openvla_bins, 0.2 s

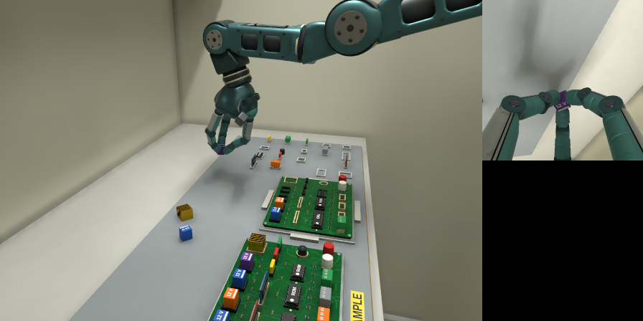R -44 -34 846, -30 81 51, -87 -44 20, 12, tips 0 -13 152, 11 6 151, -15 9 152. Base. Camera 388, 0 -92 -38

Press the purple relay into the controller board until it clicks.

126 129 123 111 174 153 0 128 129 128 127 128 128 129 128 128 128 128 128
